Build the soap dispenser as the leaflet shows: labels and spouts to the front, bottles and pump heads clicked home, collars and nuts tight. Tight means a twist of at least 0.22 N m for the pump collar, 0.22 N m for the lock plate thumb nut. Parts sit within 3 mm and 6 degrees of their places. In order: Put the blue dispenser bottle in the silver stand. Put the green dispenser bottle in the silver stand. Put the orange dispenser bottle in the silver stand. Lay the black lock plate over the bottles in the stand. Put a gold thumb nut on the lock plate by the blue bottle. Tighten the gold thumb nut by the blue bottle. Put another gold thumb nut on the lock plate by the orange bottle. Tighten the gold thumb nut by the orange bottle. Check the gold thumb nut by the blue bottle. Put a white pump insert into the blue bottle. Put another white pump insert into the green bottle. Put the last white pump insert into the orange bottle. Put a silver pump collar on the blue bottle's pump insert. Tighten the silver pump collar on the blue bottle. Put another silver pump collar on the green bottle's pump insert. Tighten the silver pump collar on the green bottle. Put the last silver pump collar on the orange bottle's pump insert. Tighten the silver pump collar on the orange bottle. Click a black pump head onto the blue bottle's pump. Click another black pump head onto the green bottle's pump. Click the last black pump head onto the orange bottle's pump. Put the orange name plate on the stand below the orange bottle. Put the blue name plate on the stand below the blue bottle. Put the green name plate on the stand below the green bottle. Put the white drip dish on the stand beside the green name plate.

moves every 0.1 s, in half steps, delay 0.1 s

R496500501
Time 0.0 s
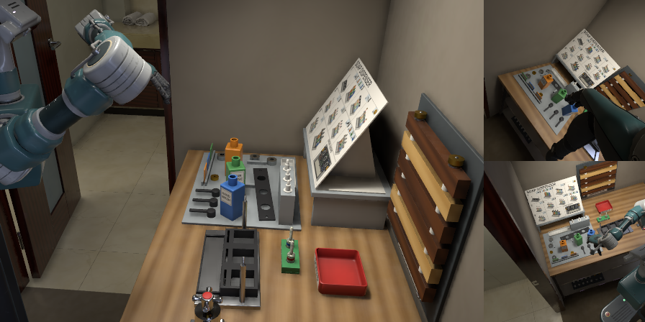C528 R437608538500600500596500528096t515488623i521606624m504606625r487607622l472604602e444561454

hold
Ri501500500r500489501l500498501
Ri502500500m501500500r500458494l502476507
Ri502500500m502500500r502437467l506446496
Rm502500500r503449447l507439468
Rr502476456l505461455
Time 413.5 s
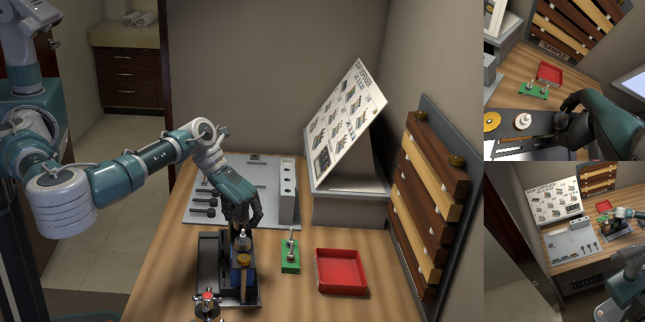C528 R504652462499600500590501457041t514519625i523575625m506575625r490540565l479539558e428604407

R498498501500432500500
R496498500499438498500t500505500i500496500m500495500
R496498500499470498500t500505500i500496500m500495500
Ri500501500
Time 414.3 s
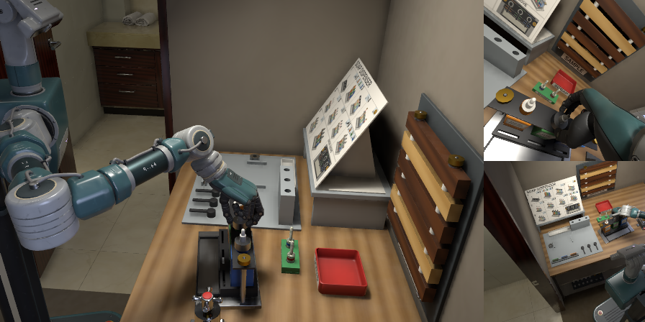C528 R504652462499600500600501492029t515526624i524571625m506569625r490540565l479539559e421607403

R499500503500534500500t503519494i499490498m499490496r500500497l501500498
R499500503500546500500t503521493i499488497m500489496l501500498
R496500501500548500500t504522493i498487497m500488496r500500497l500500498
R496500501500550500500t507525491i497486496m500486495r500500497l500500498e530484523
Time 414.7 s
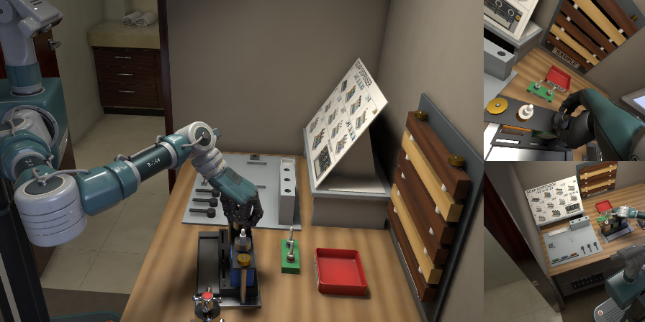C528 R504652462499600500596501472027t512527624i525570625m506568625r490540561l479539555e425606405

R496498501498550501500t510529490i497485496m499484494l500500498
R496498501498534501500t512529490r500501497l500501498
R497498503500514500500t514528490l500501498
Rt514526491m500489496
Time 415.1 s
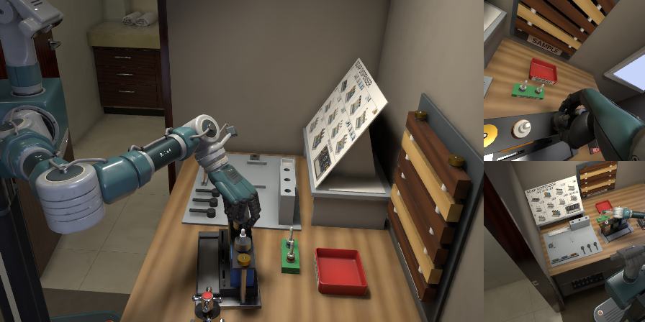C528 R504652462500600500582500442023t509529623i525569625m506565624r490540558l479540553e431603410

Rt514522493i497487497m500491497r500501499l500501499
Rt512518495i497489498m500493498
Rt505508498i498495499m500497499
Rt499500500i500499500m500500499r500499500l500499500
R500500504t500499500i500501500m500501500
R500500504500500500500t500499500i500501500m500501500
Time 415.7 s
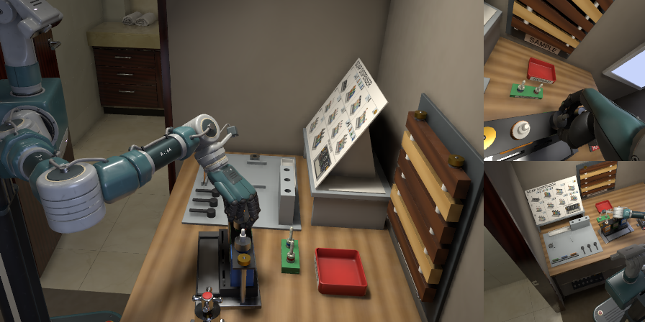C528 R504652462500600500581500442025t509528623i525571626m506566624r490541557l478541551e431603410

Rt501498499i500502499m500502500
R497498503t501497500i500504500m500504500
Rt504491501i500506500m500508501r500500503l501499502
Rt505492501i499504500m501508501r500499504l501499505
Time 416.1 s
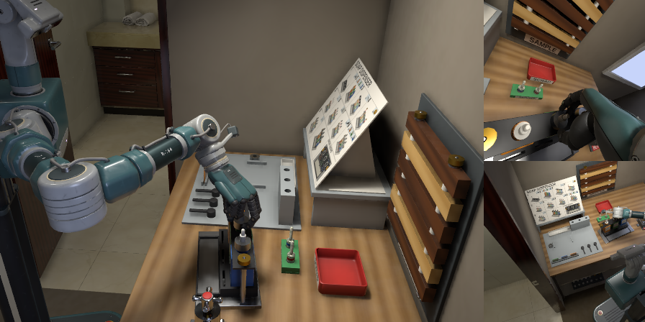C528 R504652462499600500581500442032t509525623i525574625m505570624r490540557l478540551e431603410

Rt505495501i499500500m501505501r500500506
Ri499498500m501501500r500500505
Rm500499500r500500503l500500502
Rr500500502l500500502
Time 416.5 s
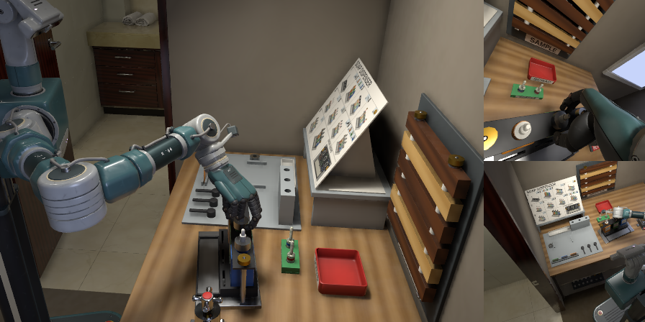C528 R504652462499600500581501442043t514518624i524576625m507576625r491540563l479539556e431603410

Rr500500502
Rl500500502
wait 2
R498500501500468500500
R498500501500422500500
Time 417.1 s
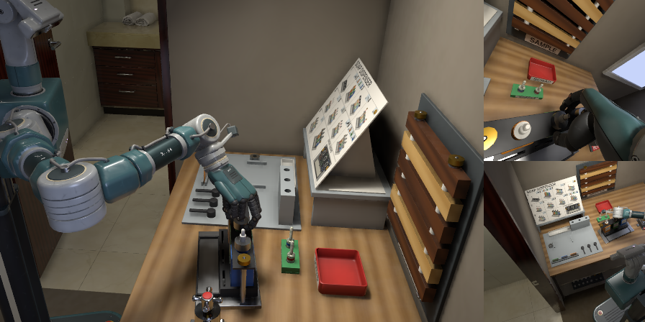C528 R504652462499600500583501444042t514518624i524575625m506575625r491540566l478539559e431603410

R496498500499398498500
R496498500501398497500
R498498501501402497500
R499498503501408497500
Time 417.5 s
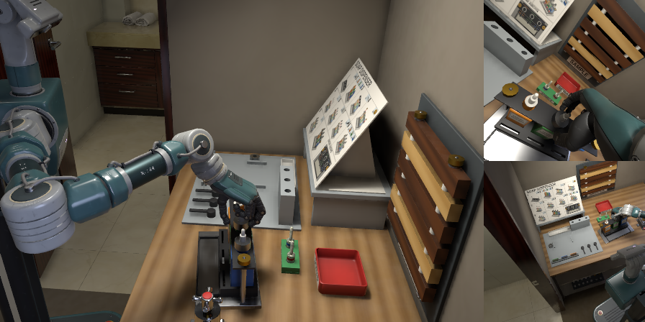C528 R503652462499600500599501511042t514518624i524575625m506575625r491540566l478539559e420607402

R499498503501412497500t501502500i500498500m500499500
R498498501502414499500t501505500i500495500m500495500e506498504
R498498501500414500500i500495500
R499496503501424497500t500505500i500495500m500495500
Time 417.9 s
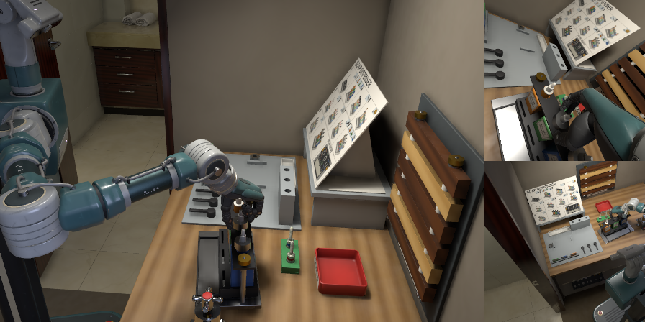C528 R504652462499600500566501575035t515522624i524572626m506571625r491540566l478539559e419608402

R497498503501454497500t500504500i500499500m501500500
Rt500501500i500501500m500501500
Rt500508498i499495499m500496499r499501500
Rt501519494i499488497m499489496r499501498l501501498
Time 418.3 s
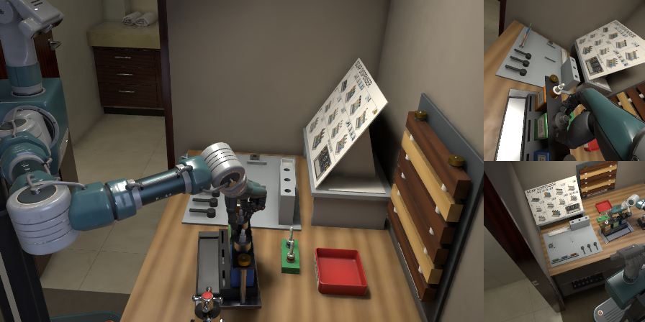C528 R504652462499600500549500587033t516524625i524572626m506572625r491540566l478539559e421609403

Rt502529490i498483495m499483494r500500497
R498500501500508500500r500500497l501500497
R498500501500528500500t503528490i498484496m500484494r500500497l500500498
R496500501500546500500i498485496r500500497l500500498
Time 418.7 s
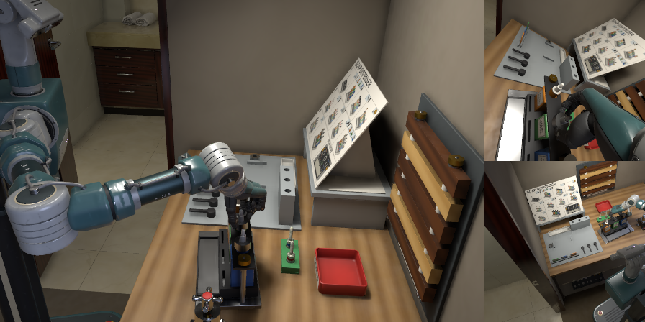C528 R504652462499600500554500584027t515527624i524568625m506569625r490540563l479540557e421609403

R496500501500554500500r500500497l500500498
R498500501500550500500t507528490i498487496m499483494r500500497l501501498
R498500501500530500500t510526491i498488497l500501498
Rt512524492i497489497m499485495r500501497l500501498
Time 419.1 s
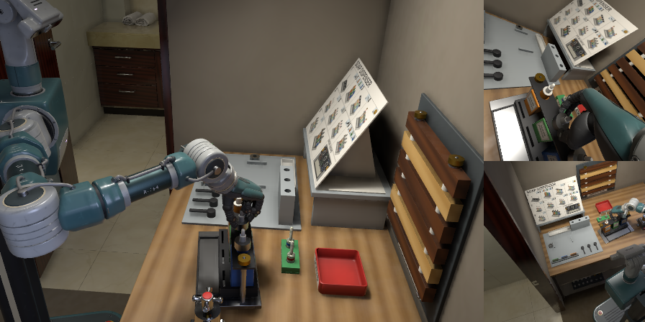C528 R504652462499600500580500560026t509527623i525567625m507569625r490540559l479541554e417609401

Rt512522493i497490497m499486495l500501498
Rt513520494i497491497m499488495l500501498
Rt509513497i498494498m499492497l500500499
Rt501503500i500498500m500498500r500500501l500500501
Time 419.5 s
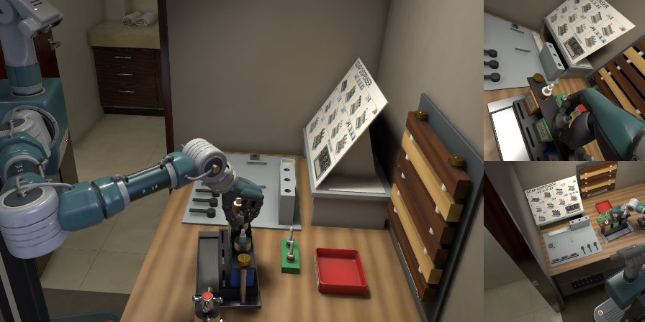C528 R504652462499600500580500560027t510527624i525568625m506570625r490541557l478541551e417609401

Rt499500500i501500500m500501500
Rt499499500i500501500m500501500l500500501
Rt500498500i500502500m500501500
Rt501498500i499502500m500502500
R498498501t502493500i499506500m500506500r500500502l501499502
Rt504494500i499506500m500506500l501499503
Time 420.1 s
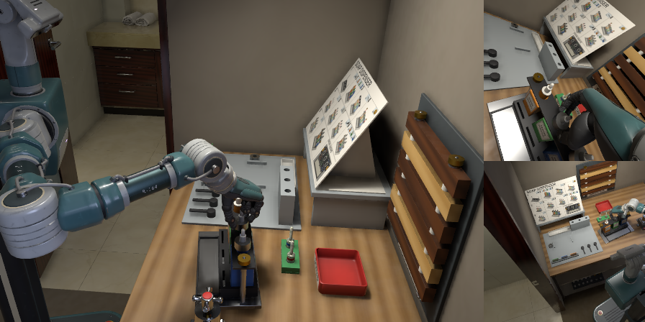C528 R504652462499600500580501559032t509524624i525570625m507573625r490541558l478541553e417609401

Rt504496501i499504500m500503500r500501504l500500503
Rt504499501i499500500m500498500r500500504l500500503
R497498503
Ri500499500
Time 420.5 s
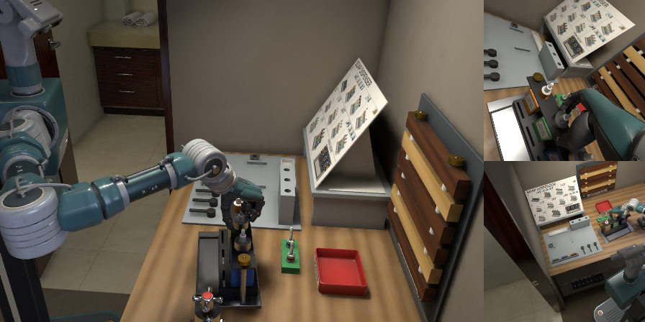C528 R504652462499600500580501559042t514519625i524575625m507576625r490541563l478541556e417609401

Rr500500502l500500501
Rl500500501
Rr500500502
Rl500499501
R499498503500490500500
R499498503500460500500l501499501
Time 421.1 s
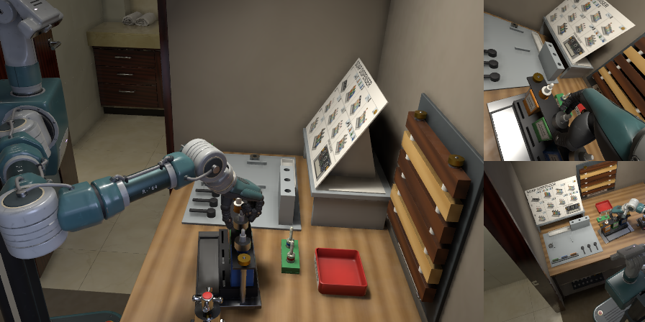C528 R504652462499600500580501560041t515519625i524575625m507575625r490541565l478540558e417609401

R499500503500432500500t500505500i500496500m500496500e525496514
R499500503500420500500t500506500i500495500m500495500
R499496503501428497500t500506500i500495500m500495500
R497498503501458497500t500505500i500495500m500495500
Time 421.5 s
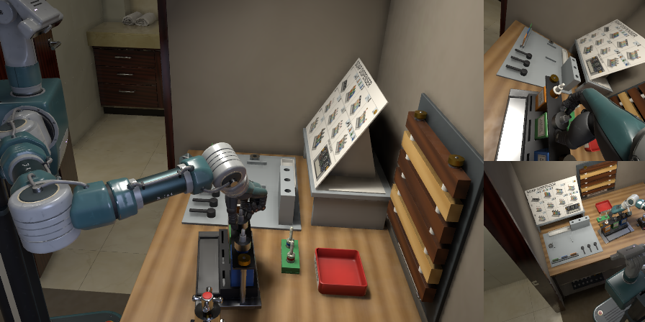C528 R504652462498600500543501590033t515523625i524571625m507571625r490541566l479539559e422608403

Rt500503499i500498499m500499499
Rt501515496i499493499m499494498r500500499l500500499
Rt502527491i498488497m499489496r500500497l500500497
Rt503531489i498485496m499486495
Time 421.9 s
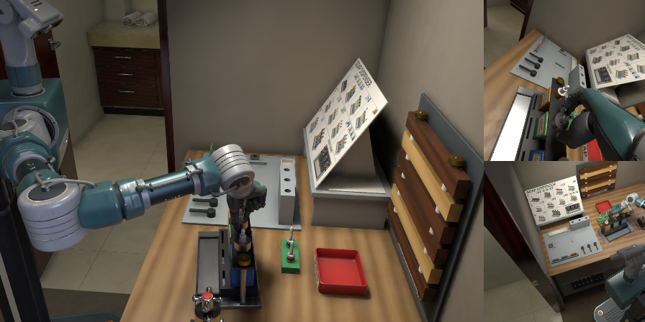C528 R504652462499600501532500595029t515526624i524570626m506569625r490541565l479539559e424609405

R498498501500508500500r500500497
R498498501498532501500t503530489i498483495m500484494r499500497l501501498
R496498501498546501500l501501498
R497498503500532500500r500500497l501501498
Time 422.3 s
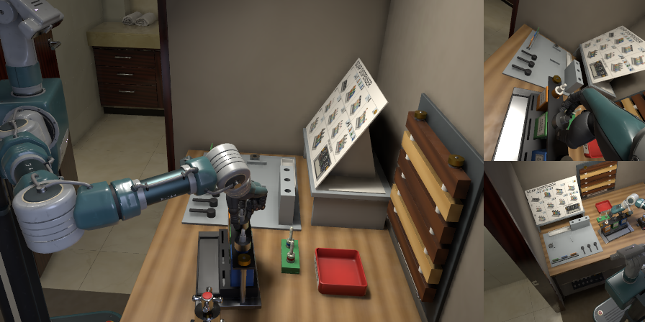C528 R504652462499600500546501589027t513527624i524569625m506569625r490541561l479540555e423609404

Rt507528490i497486496m500485494l500500498
Rt509525492i498488497m500486495r500501497l500500498
Rt509523493i498489497m499488496l500500498
R498498501500506500500t509520494i498491497m499489496r500501498l500501498
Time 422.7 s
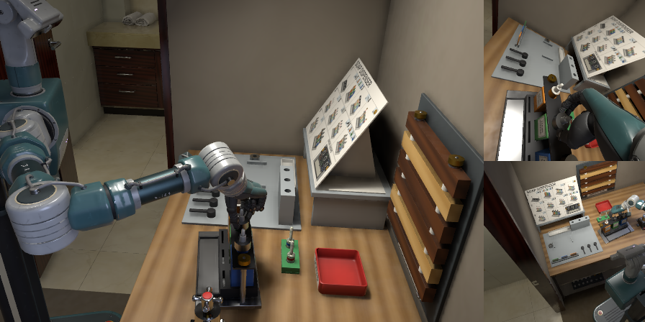C528 R504652462499600500554501584027t511526624i525568625m507570625r490541558l479540553e421609403

R498498501500522500500t509519495r500501498
R496498501499530498500i498491498m499490497
R496498501499520498500t510521494m499489496r499501499
R498500501500508500500t511524493i498490498m499487496l500501500
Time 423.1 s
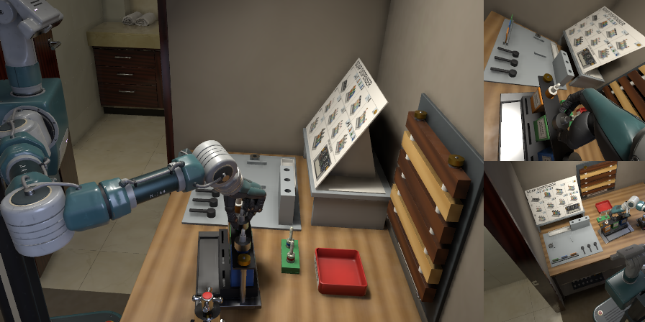C528 R504652462499600500565501576027t512527624i524567625m507570626r490542556l478541551e419609402

Ri498490497m499486495
Rr500501500
R498500501500508500500
R498500501500522500500
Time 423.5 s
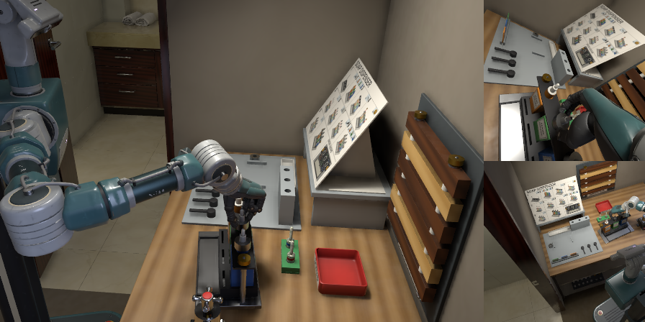C528 R504652462499600500566501575027t513527624i524567625m507570626r490543556l478542551e419609402

R498500501500532500500e487492494
R499500498499522498500
R499500498t511524492m499485494
R499500498500504500500
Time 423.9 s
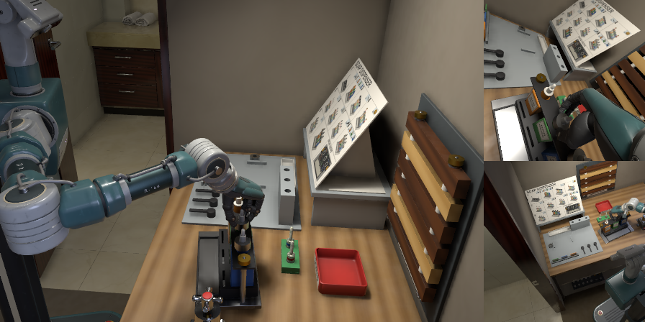C528 R504652462499600500576501565027t512527624i525567625m506570626r490543556l478542551e417608401

hold
Rt511526491i497488496m500485494
Rt509528490i497485496m500486495
R496500501500506500500t508529490
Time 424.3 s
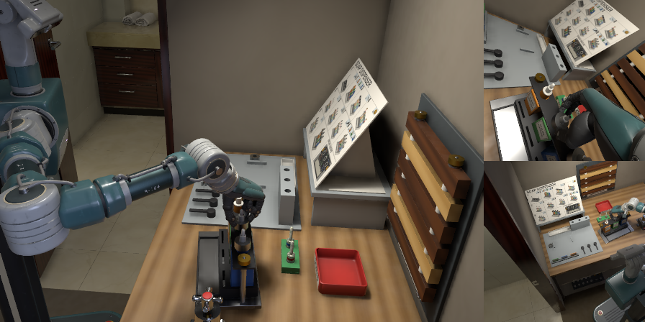C528 R504652462499600500577501564026t515527624i524568625m506569625r490543556l478542551e417608401

R496500501500522500500
R496500501500532500500t508527490
R498502501500522500500t510525491i497487496m499487495
Rt512522493i497488497m499488496
